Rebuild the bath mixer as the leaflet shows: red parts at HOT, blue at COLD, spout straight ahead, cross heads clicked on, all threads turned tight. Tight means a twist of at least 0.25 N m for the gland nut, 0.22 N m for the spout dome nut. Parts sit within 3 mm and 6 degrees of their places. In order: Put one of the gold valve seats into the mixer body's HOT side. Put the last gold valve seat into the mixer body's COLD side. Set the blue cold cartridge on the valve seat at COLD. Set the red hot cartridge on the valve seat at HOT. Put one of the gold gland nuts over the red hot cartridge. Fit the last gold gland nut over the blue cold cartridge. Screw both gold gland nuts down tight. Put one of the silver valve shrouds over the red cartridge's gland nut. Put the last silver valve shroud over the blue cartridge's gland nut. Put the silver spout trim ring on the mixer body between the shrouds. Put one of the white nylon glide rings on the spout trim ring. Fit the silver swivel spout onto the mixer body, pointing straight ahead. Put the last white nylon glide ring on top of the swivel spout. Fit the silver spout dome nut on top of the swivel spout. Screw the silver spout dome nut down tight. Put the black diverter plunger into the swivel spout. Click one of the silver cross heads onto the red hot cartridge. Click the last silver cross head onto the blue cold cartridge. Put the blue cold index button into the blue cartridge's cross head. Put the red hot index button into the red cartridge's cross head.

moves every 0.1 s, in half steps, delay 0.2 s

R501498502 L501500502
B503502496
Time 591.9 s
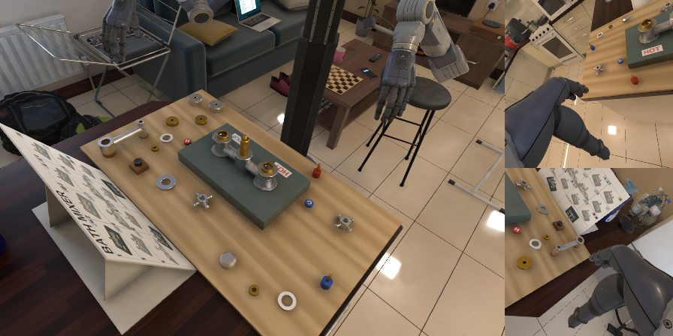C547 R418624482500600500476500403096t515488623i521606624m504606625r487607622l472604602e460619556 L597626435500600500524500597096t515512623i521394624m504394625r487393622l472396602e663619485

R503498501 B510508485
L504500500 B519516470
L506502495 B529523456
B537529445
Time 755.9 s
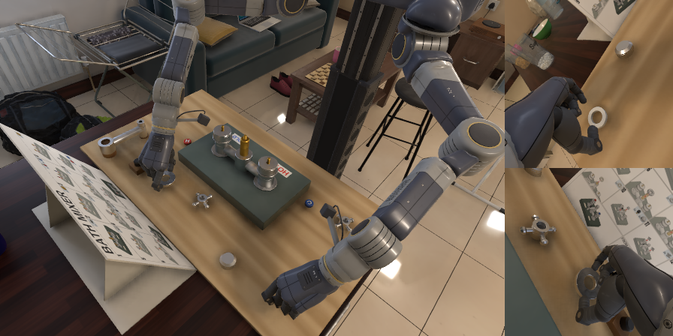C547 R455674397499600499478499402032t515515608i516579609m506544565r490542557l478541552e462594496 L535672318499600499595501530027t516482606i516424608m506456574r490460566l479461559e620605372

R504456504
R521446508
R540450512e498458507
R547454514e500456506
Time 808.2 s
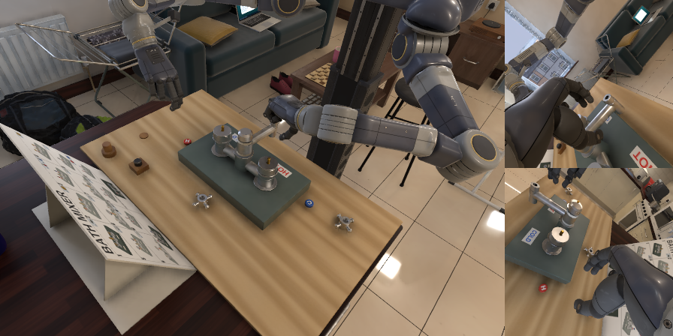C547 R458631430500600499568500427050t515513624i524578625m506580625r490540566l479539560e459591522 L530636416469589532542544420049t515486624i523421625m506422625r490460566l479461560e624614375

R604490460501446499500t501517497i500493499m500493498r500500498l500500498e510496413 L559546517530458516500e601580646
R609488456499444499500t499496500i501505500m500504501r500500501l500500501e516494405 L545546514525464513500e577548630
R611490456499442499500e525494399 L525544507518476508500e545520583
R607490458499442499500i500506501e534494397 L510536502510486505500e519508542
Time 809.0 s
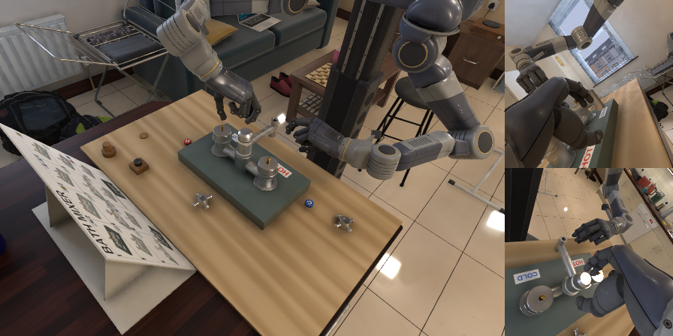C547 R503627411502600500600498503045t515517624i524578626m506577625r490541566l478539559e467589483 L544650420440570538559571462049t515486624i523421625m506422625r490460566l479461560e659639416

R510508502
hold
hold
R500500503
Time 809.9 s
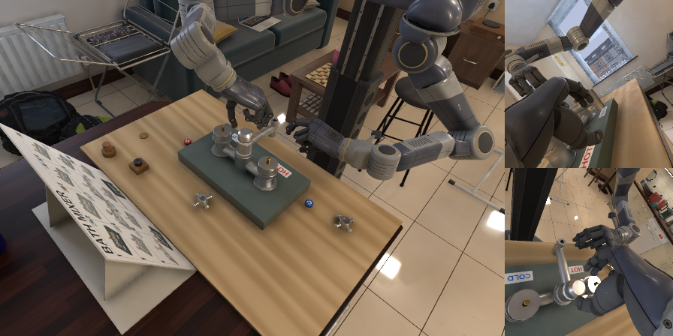C547 R508629409502600500599498513046t515516625i524578626m506577625r490541566l478539559e471589476 L544651420440571538559571462049t515486624i523421625m506422625r490460566l479461560e659639416

hold
hold
R500518503500500503500
R499538501
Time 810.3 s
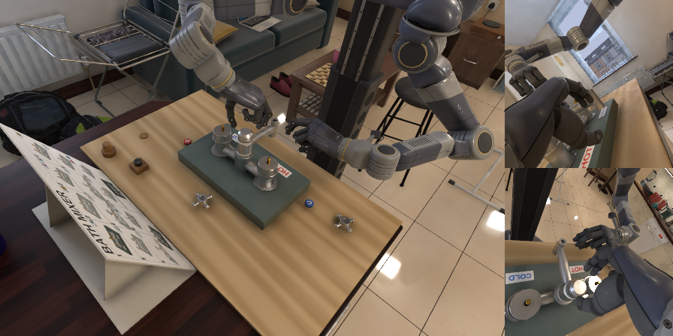C547 R507629410502600500599498513046t515516625i524578626m506577625r490541566l478539559e471590477 L544651420440571538559571462049t515486624i523421625m506422625r490460566l479461560e659640416

R499538501
R499528501
R500516503
hold
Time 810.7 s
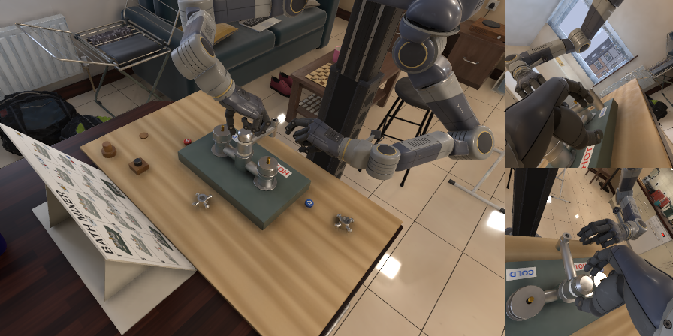C547 R507636409501600500599499513046t515516625i524578626m506577625r490541566l478539559e471593477 L544651420440571538559571462049t515486624i523421625m506422625r490460566l479461560e659640416

hold
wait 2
R500498503500502500500t500506500i500495500m500495500 Lt500495500i500504500m500505500
R500498503500504500500
Rt500506500i500494500 Lt500495500i500504500m500505500
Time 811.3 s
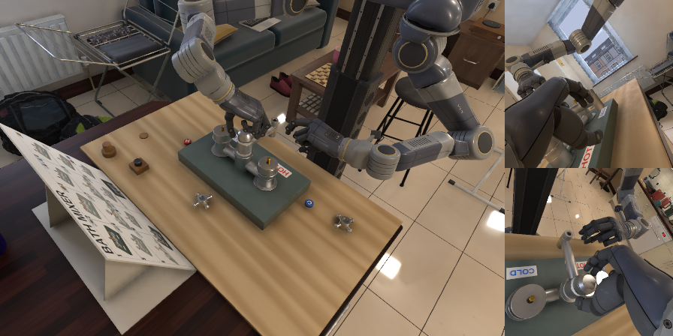C547 R507638409501600500599499513046t515516625i524578626m506577625r490541566l478539559e471594477 L544651420440571538559571462049t515486624i523421625m506422625r490460566l479461560e659640416

R500498503500502500500t500505500i500494500m500496500 Lt500496500i500504500m500505500
R500500503500504500500t500505500i500494500m501495500 Lt500496500i500504500m500505500
R500500503500508500500t500500499i500498500m501500500 Li500504500m500505500
R500500503500528500500t500505499i500497499m500499499e484496527 Lt500496500i500504500m500505500
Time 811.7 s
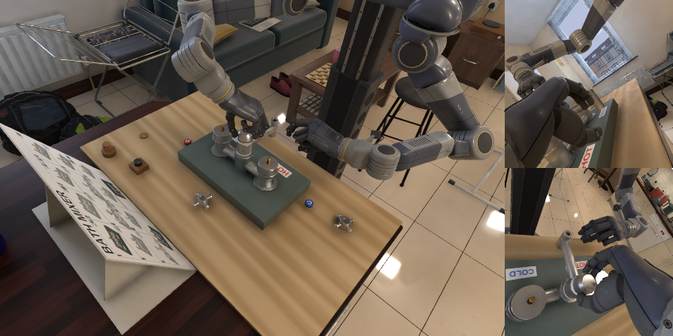C547 R507637409501600500599499511034t515523625i524572626m506572625r490541566l478539559e470594477 L544651420440571538559571462038t515480624i523426625m506428625r490460566l479461560e659640416

R500500503500554500500t501509498i499495499m500497499r500500497l501500498 Lt499496500i500504500m500505500
R498498504500582500500t502513497i499494498m500495498 Lt499496500i500504500m500505500
R498498504499598499500t503511498r500500497l501501497e464494586 Lt500496500i500504500m500505500
R500498506499600499500i499493498r500500497 Lt500496500i500504500m500505500
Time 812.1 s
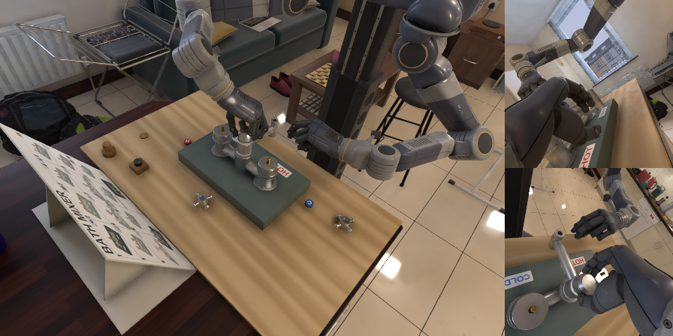C547 R507638409501600500599499489032t514524624i524571626m506571625r490541565l478539559e467594483 L544651420440570538559571462028t515476624i523431625m506434625r490460566l479461560e659640416

R501498504497596500500t502511498i499492499m499495499l501500498e481448566 Lt500496500i500504500m500505500
R501498501497586500500t502510498m499494499r500500497l500500498e490426546 Lt500496500i500504500m500505500
R501498501499574499500l500500498 Lt500496500i500504500m500505500
R500498503500568500500m500496499r500501497l500500498 L501498501t500496500i500504500m500505500
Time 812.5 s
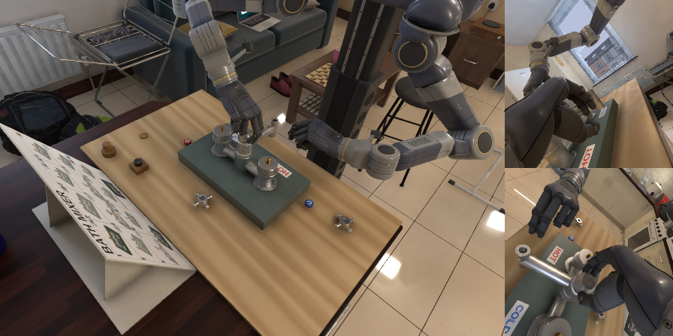C547 R507638410501600499566499425031t514525624i524571625m507571625r490541561l479540556e461588500 L544651421440571538559571462018t515471624i523436625m506440625r490460566l479461560e659639416

R500498503500568500500t502507498i499494498m500497499l500501498 Lt500495500i500504500m500505500
R500500503500568500500r500501498l500501498e512460481 Lt500495500i500504500m500505500
R500500503501568499500r500501498e504508472 Lt500495500i500504500
R500498503499572499500t501508499l500501499 Lt500495500i500504500
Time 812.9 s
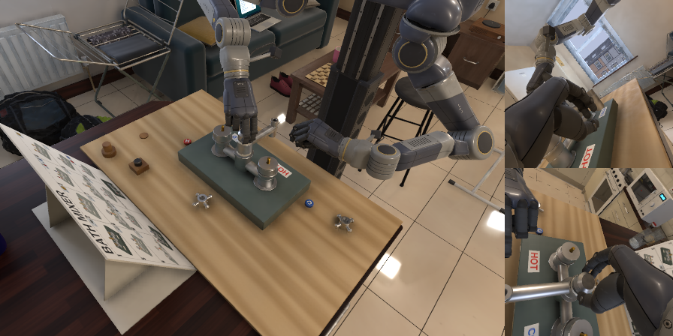C547 R507638410500600499518499402031t515525624i525571626m506570625r490541558l479540553e462572503 L544651420440571538559571462007t515466624i523441625m506447625r490460566l479461560e659640416

R500498503500582500500 Lt500495500i500504500
R501498501500592500500 Lt500495500i500505500
R500498500500600500500 Lt500497499i500501500m500501499
R500498500500602500500e552498402 Lt500493497i499503499m500504498r500500498l500500498
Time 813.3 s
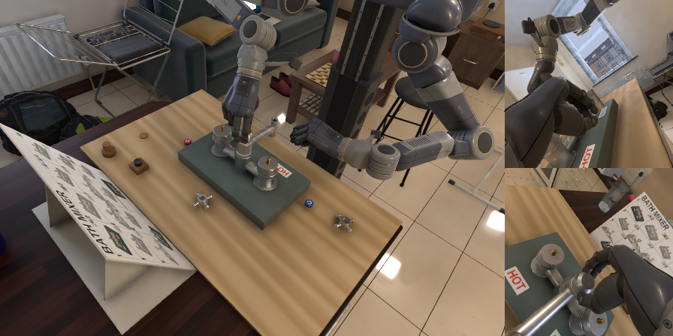C547 R507638410500600499464499407031t515524624i525571625m506570625r490542557l478541552e465572494 L544651421440571538559571462000t515460625i523446625m506450625r490460566l479461560e659640416

R500498500500590500500t502511497i498494499r499501499 Lt500494498m500503499r500500497l500500497
R499498501501570501500t503513497e543502440 Lt500496499i500502499m500502499r500500497
R499500501501540501500t503514497m500497499l500500499 Lr500500497l500500497
Rt503513497 Ll500499498
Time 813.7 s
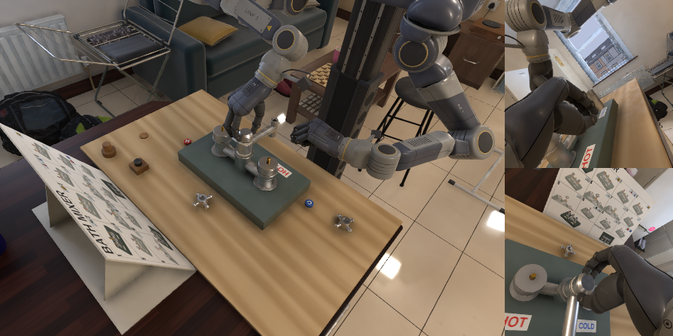C547 R507638410500600498411499454031t514523625i524569625m506569625r490542556l478542552e474572475 L544650420440570538559571461000t515458624i523448625m506450625r490460565l479461558e659639416

R497498503 Lr500499498
hold
Lr500499499
hold
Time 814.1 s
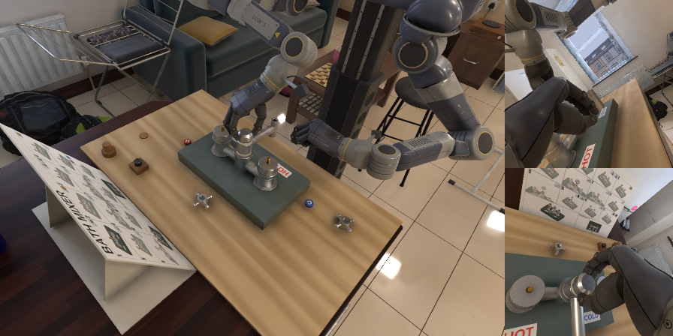C547 R507638410498600499405498470031t514523624i523570625m506569625r489543556l478542551e478572470 L544650421440571538559571461000t515458624i524448625m506450625r490460561l478460555e659640416

Rt501507499i500497500m500499500
R497498503499498499500t500499500i500499500m500499500
R497498503499484499500t500498500i500502500m500502500
R499500501501458499500t500498500i500503500m500503500
R500500503501430499500t500498500i500504500m500504500e461490559
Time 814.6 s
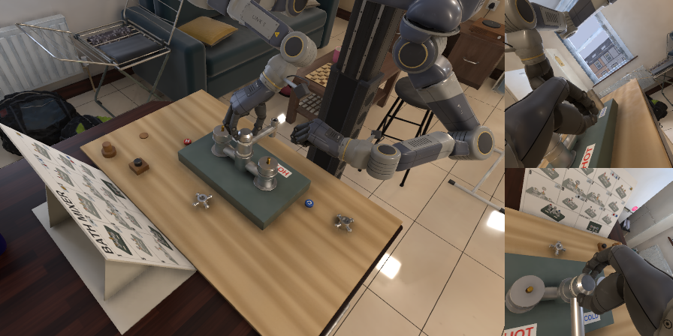C547 R507637409499600498405498468033t514521625i523570625m506569625r489543556l478542551e477572471 L544651420440570538559571462000t515458624i524448625m506450625r490459561l478460555e659640416

R500500506500408500500
R500498506500400500500e448506595
R501498504499402499500t500499500r500500501l500500501e458510591
R501500504499408499500m500501500r500499504l501499504e470502581
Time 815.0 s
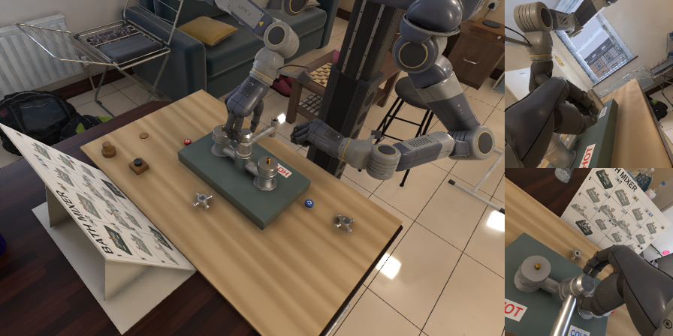C547 R507638409499600499437499422039t514519625i523574625m506573625r489543556l478542551e470571482 L544651420440570538559571462000t515458624i524448625m506450625r490459561l478460555e659640416

R503500503499418499500l501499503
R501498501499426499500i500501500r500498506l501498505
R500496500499430499500t501500500m500501500l500500503
R500496500499430499500r500499505l500500503
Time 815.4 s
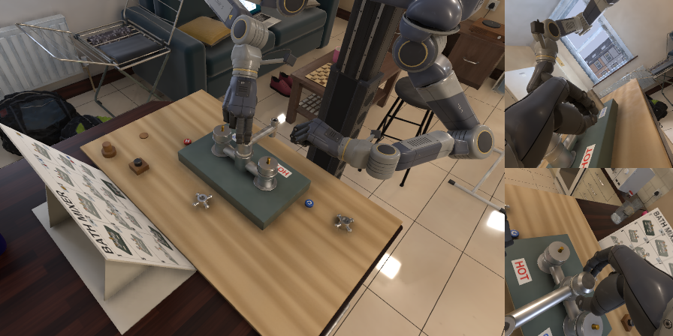C547 R507638410499600499498499400041t514518625i523574625m506574625r490542559l478541554e463572499 L544651421440571538559571461000t515458624i524448625m506450625r490459561l478460555e659639416

R500498500499430499500r500500502l500500502
R500500503499430499500r500500502e498586489
R500500503500420500500r500500502
R501500501499410501500l501500501
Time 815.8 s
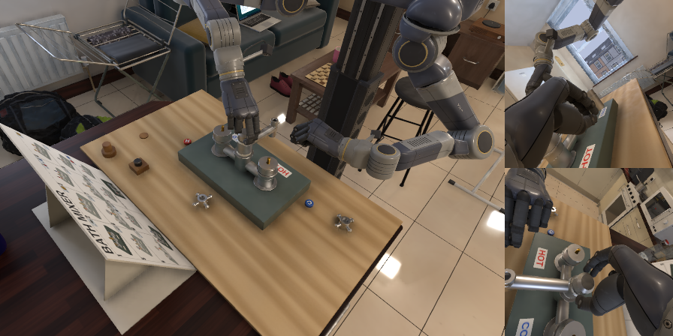C547 R507637409501600499548499412041t515518625i523575625m506575625r490540564l478540558e461583503 L544651421440571538559571462000t515458624i524448625m506450625r490459561l478460555e659639416

R501498501499402501500e524528428
R501500501501396501500
R503498500500404500500l500499501e539492409
R503498500499420501500
